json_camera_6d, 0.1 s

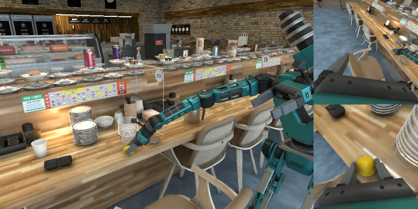R -145 233 1143, -68 69 24, 2 -31 95, 53. L 344 10 688, -87 49 4, -14 -32 94, 94. Camera 1325, -1 -95 -32
{"right": {"position": [-0.145, 0.233, 1.143], "rotation": [-0.729, -0.654, -0.202, 0.019, -0.315, 0.949], "gripper": 0.053}, "left": {"position": [0.344, 0.010, 0.688], "rotation": [-0.475, -0.810, -0.343, -0.141, -0.315, 0.939], "gripper": 0.094}}

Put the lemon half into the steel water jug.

{"right": {"position": [-0.145, 0.233, 1.143], "rotation": [-0.729, -0.654, -0.202, 0.019, -0.315, 0.949], "gripper": 0.048}, "left": {"position": [0.344, 0.010, 0.688], "rotation": [-0.475, -0.810, -0.343, -0.141, -0.315, 0.938], "gripper": 0.094}}
